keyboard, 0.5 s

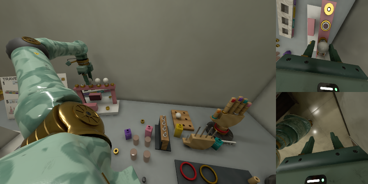R 416 420 -274, -1 100 0, 89 0 -46, 54. L -339 322 612, 1 100 0, -1 0 100, 46. Base. Head 58 34. Camera 563, 0 56 83, 100 0 0

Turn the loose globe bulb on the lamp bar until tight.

L> f1 x40
